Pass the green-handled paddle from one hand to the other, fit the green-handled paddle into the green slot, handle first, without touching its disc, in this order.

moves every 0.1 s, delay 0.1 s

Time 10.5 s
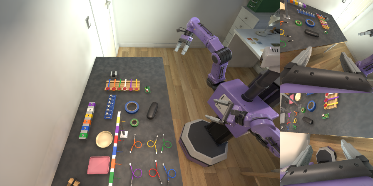C551 R581657484464584459472532590094e631625429 L602657353443549566553461575094e687659259

hold
R500499500 L500499500
R500495500e500495500 L500495500e500495500
R500489500e500489500 L500489500e500489500
R500483500e499482500 L500483500e500482500
R500478500e500478500 L501478500e500478500
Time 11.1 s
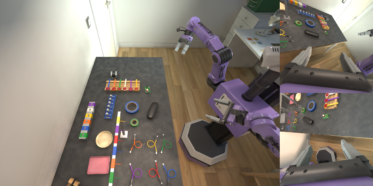C551 R581654484464584459472532590094e631621429 L602654353443549566553461575094e687656259

R500473500e502475501 L500473500e500475501
R500469500e504474502 L500469500e499473501
R501471500e503474502 L500471500e499474501
R501474500e501475501 L501474500e500475500
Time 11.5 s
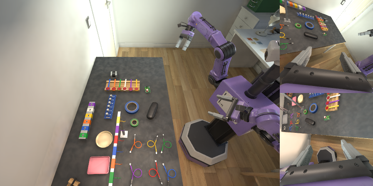C551 R581646484464584459472532591094e632615430 L602646353443549566553461575094e687649260

R500476500e500476500 L500476500e500476500
R500475500e500476500 L500475500e500476500
R500476500e500476500 L500476500e500476500
R500477500e499476500 L500477500e500476500
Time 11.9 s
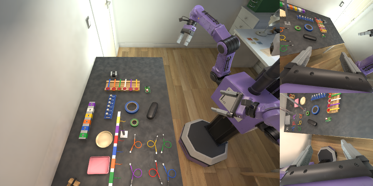C551 R581635484464584459472532590094e632603430 L602636353443549566553461575094e687637260

R500476500e500476500 L500476500e500476500
R500476500e500476500 L500476500e500476500
R500475500e501475500 L500475500e500476500
R500476500e499475500 L500476500e500476500
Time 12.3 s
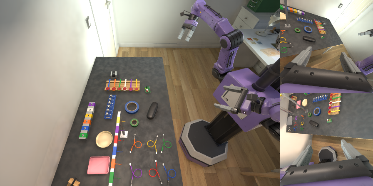C551 R581626484464584459472532590094e632595430 L602627353443549566553461575094e687629260

R500475500e499475500 L500475500e500475500
R500476500e499475500 L500475500e500475500
R500475500e500475500 L500475500e500475500
R500475500e501475500 L500475500e500475500
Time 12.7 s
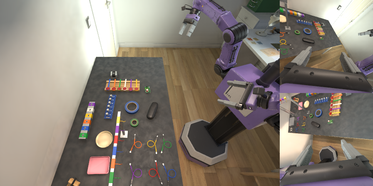C551 R581617484464584459472532590094e632586430 L602618353443549566553461575094e687620260

R500475500e500475500 L500476500e500475500
R500475500e500475500 L500475500e500475500
R500475500e499475500 L500475500e500475500
R500475500e500475500 L500475500e500475500
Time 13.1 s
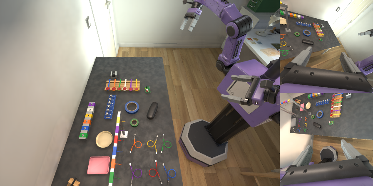C551 R581608484464584459472532590094e632577430 L602609353443549566553461575094e687611260

R500477500e498476499 L500477500e501476500
R500481500e496477498 L501481500e501478499
R500487500e496482497 L501487500e501483499
R500493500e498490498 L500493500
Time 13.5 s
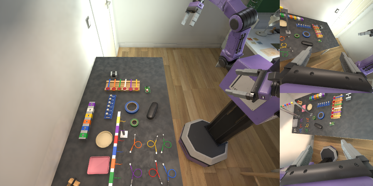C551 R581601484464584459472532590094e631568429 L602601353443549566553461575094e687602259

hold
hold
hold
hold
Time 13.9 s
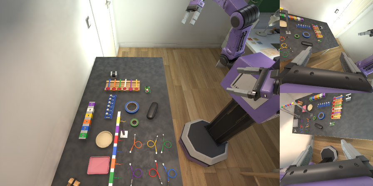C551 R581600484464584459472532591094e631568429 L602600353443549566553461575094e687602259

hold
B503500499
B509500496
B518500493
B527500489
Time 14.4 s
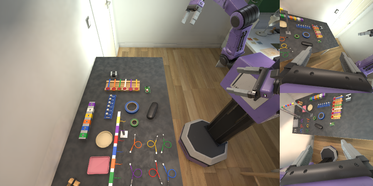C551 R580599484463584459473532591094e628568429 L600600353443549566554461575094e683602258

B535500486
B542499482
B549499479
R500500501 B556499477
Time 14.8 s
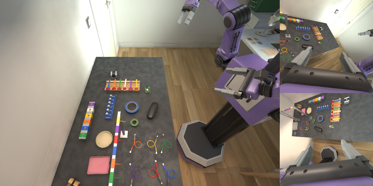C551 R570599484462584461477532592094e614568427 L584600352446549568557461573094e661602254

B562499476
B566498473
B570498472
B573498471
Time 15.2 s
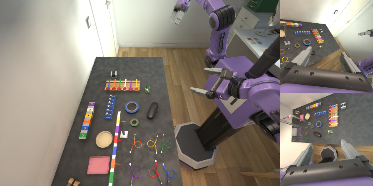C551 R555599485459584463482532593094e598568425 L561600352450549572561461569094e636602250

B575498471
B576498469
B576498470
B575498470
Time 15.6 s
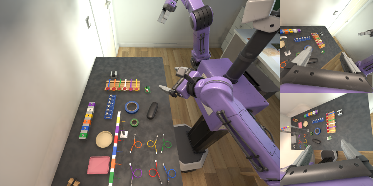C551 R532599488456584467491532594094e566568425 L525600355457549576567461563094e585602246

L500500501 B573498471
B570498472
B566498474
B562498476
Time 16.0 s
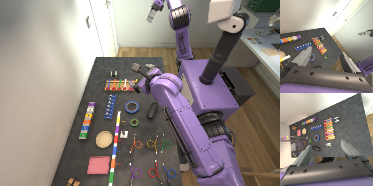C551 R512600492454584471499532595094e542568426 L495600361464549579572461557094e546602247

B556499478
B550499481
B543499483
R502499499 L503499499 B535499485
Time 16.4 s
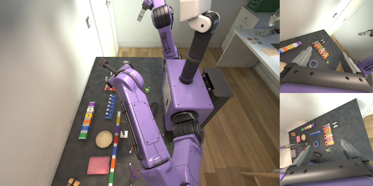C551 R497600497452584474505532594094e524568429 L472600367469549581576461552094e518602250

B527499490
B519500494
B511500497
hold
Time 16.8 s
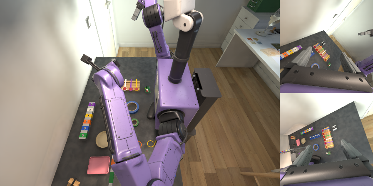C551 R490600499451584475508532594094e517568430 L462600370471549582577461550094e507602251

hold
hold
hold
hold
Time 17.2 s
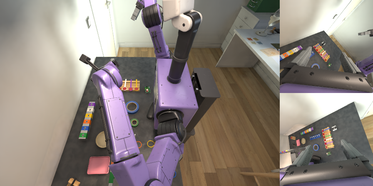C551 R491599499451584475508532594094e517568430 L462600370471549582577461550094e507602251

hold
R500500500
hold
hold
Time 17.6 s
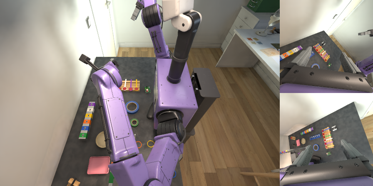C551 R491599499451584475508532594094e517568430 L462600370471549582577461550094e507602251

hold
hold
R496509497500500500494
R492520494500499500489
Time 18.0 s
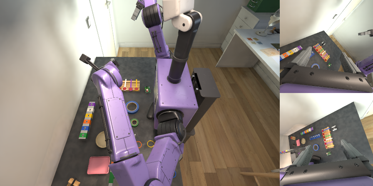C551 R491600499451584475508532594094e517568430 L462600370471549582577461550094e507602251

R486536490500496501500e475512491
R481547487500493502494e469516491
R478555485500489504500e466518493
R477557484500485505495e469518497
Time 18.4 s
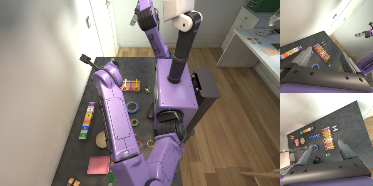C551 R486613495451583473502532595077e507573427 L462600370471549582577461550094e507602251

R479555484501482506500e472518501
R481553484501480507494e475518505
R482550484501479507500e476518507
R482549484500478507495e477519509
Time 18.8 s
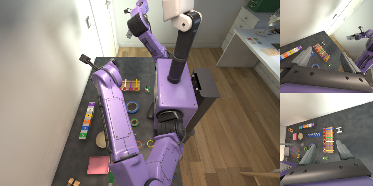C551 R478633490452579462478531593066e497579428 L462600370471549582577461550094e507602251

R483548485500478507500e477521510
R483548485500479507494e478522510
R484547486501479507500e478523510
R484546486501479507495e478525509
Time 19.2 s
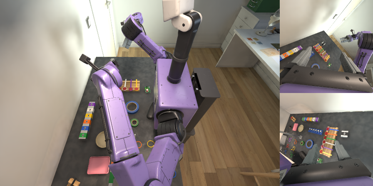C551 R472651484458576450451528583055e489587431 L462600370471549582577461550094e507602251

R486544486501479507500e479527509
R486543487500479507494e480528508
R487542487501479507500e482528507
R488541488501479507495e483529506
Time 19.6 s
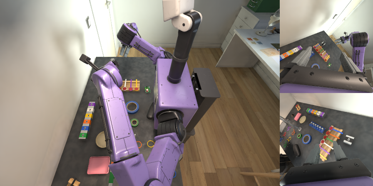C551 R466667479466573440429522567044e481597435 L462600370471549582577461550094e507602251

R489540488501479507500e484530504
R489538489501479507494e485531504
R490537489501479507500e487530503
R491535490501479507500e488531502
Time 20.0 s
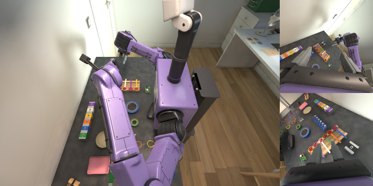C551 R462681475477571433412514545033e476608436 L462600370471549582577461550094e507602251

R492533490500479507500e491526502
R493532491500478507500e493523503
R494534490501479507500
R494535490501480507500
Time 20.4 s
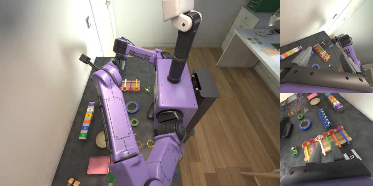C551 R459694471490569428402506519033e473617437 L462600370471549582577461550094e507602251

R494534490501485505500
R495530492500490503500
R497521494
R499512497
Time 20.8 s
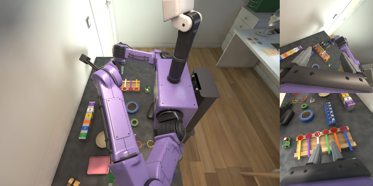C551 R457704468499569428400501502033e471624437 L462600370471549582577461550094e507602251

R500505499501500501500
R500503499
hold
hold
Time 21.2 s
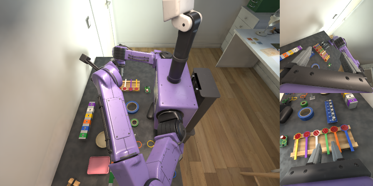C551 R457708467499569428400500501033e471626436 L462600370471549582577461550094e507602251

hold
R501505496e499506496
R501511492e498511493
R501520486
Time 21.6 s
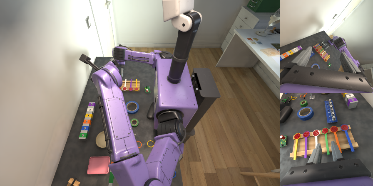C551 R457710466499569428400500501033e471628435 L462600370471549582577461550094e507602251

R501525483500500499500
R501525484
R501521488
R500515492
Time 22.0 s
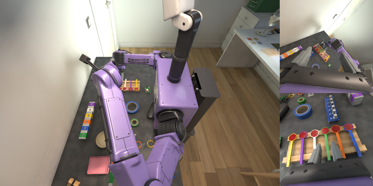C551 R458718461500569428400501501033e470633432 L462600370471549582577461550094e507601251

R500512494
R500507497
Re500505497
hold
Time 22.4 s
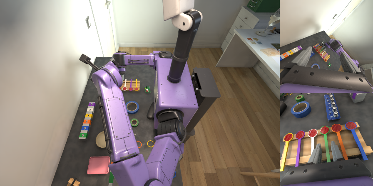C551 R458721459500569428400500501033e470635431 L462600370471549582577461550094e507601251

R500500500500500500467
hold
hold
hold
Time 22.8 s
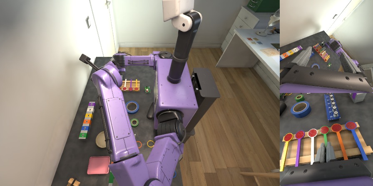C551 R458721459500569428400500501009e470635431 L462600370471549582577461550094e507602251

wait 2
R500489499
R500477496e501476498
R498460489497499498500e503463496
R497450479493497496500e505458496
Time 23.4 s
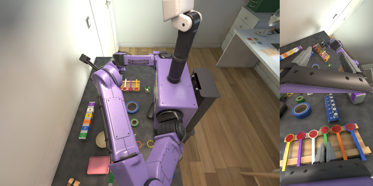C551 R457718459500570428400500501009e470632430 L462600370471549582577461550094e507602251

R495444469488494492500e508456497
R494443462484493490500e510456502 L500501499500500500491
R492445457482492490500e512458505 L498504498
R492446455481493490500e514458510 L496509496500500500487
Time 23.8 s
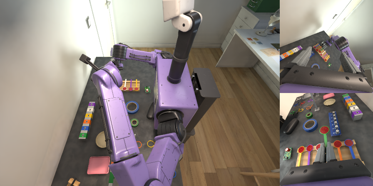C551 R456700449508561421400508495009e473617428 L462600370471549582577461550090e507602251

R491448453482493491500 L492516493501500501500
R490449451482494491500 L489523490502500502491
R489451450483494492500 L486529488504501505500
R489452450483494492500 L483533487505501507491
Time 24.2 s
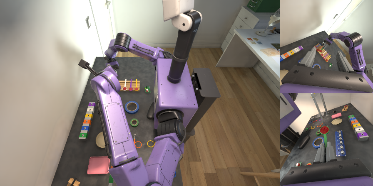C551 R453681432521541411403517485009e478602431 L459605368471548583578461550068e507605249

R489452450483495492500 L482535488507501509500
R489452450483495492500 L481534490507501510491
R488452450483496493500 L482531494508501511500
R488453450484496493500 L483528497508501511491
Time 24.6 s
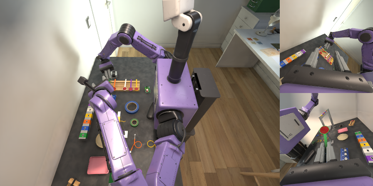C551 R448662412532517407407523472009e485592438 L452619363467537587583467545050e510618243

R488454450485496493500e505496508 L485523501509501511500
R487454450486496493500e503497502 L487518503508501510491
R487454451488497494500e502497496 L490512506506501508500
R487456453490498496500e503495492 L493508507504501505500
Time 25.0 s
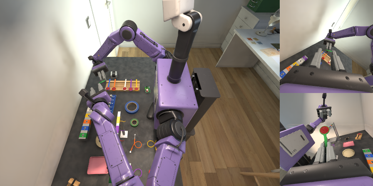C551 R444645394537497407410525463009e486591440 L447627364465523591587474541032e509623242

R490463460 L495505507
R493472470497500499500 L497502506
R495483481
R497491490 L499500502
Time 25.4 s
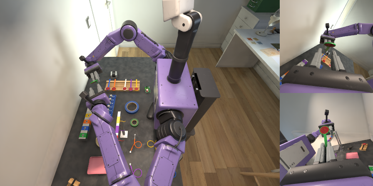C551 R441633380539490408412525460009e488589436 L445628366465520591588475539032e506623243

R498496496
R499498498 L500501502
R500499499 L500500501
hold
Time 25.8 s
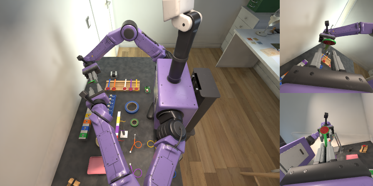C551 R440631378538490408411525461009e488589436 L445629366465520591588475540032e506623244

hold
hold
L498502507
L495504514
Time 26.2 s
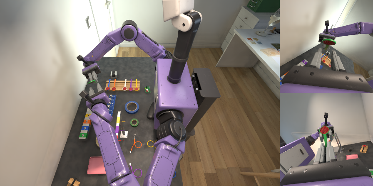C551 R440631378538490408411525461009e488589436 L445629367465520591588475540032e506623244

L493506520500500501500
L492505521
L493504518
L495503513
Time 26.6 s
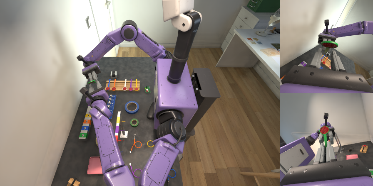C551 R440631378538490408411525461009e488589436 L442630374465519592589476539032e499617249

L497502507
L499501503501500500500
hold
L500500500500500500468
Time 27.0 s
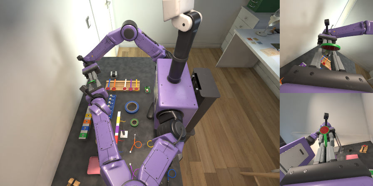C551 R440631378538490408411525461009e488589436 L441631376465519592589475539032e498615251

hold
hold
hold
hold
hold
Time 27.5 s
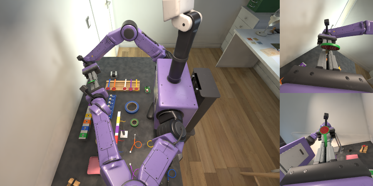C551 R440631378538490408411525461009e488589436 L441631376465519592589476539009e498615251

R500500500499500500527
hold
hold
hold
R499500504501500500500
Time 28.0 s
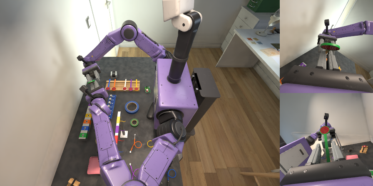C551 R440631378538489408411524460036e487589436 L441631376465519592589476539009e498614251

R496501512
R494502515502500500500
hold
Le498509498
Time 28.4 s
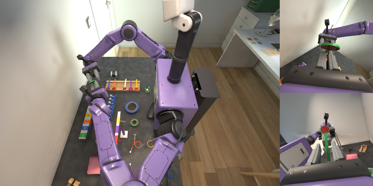C551 R439632382538490408411525461036e487590439 L441631376465519592589476539009e498614251

R498501506504500502500 L500501495499499499500
R495502514510500504500e503496496 L499504488498497498500
R492504521515500507500e505494494 L496510484494494495500
R491505523517500507500e505493492 L492517482491490493500e513478500
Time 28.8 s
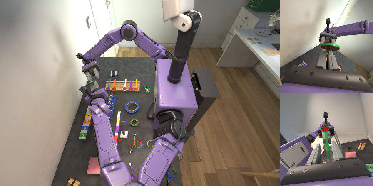C551 R437633385538498408411525463036e488589438 L441632374463521590587475542009e500616249

R491504523518500508500e505493491 L487523482488487491500e511473504
R491504522519500508500 L484527480488485490500
R491503521519500508500 L481531479488484490500
R492502519519500508500 L479534478488483490500e497487508
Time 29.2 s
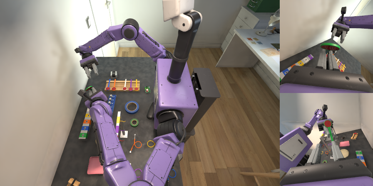C551 R434634394537523410408524468036e490586435 L436640367453537580577472558009e502609250

R492502519519500508500 L478536477488483491500
R493501519518500507500 L478537478488482491500
R493499518515500506500 L478539478488482491500
R493498517512500504500 L477540478489482492500
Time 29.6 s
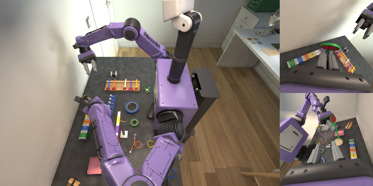C551 R431635401534546418406522474036e491584431 L428654359443554562559474576009e499605254

R494498512507500503500 L477541477489482492500
R497499507 L478541477489481493500
L479540477489481493500
L481539478489481494500
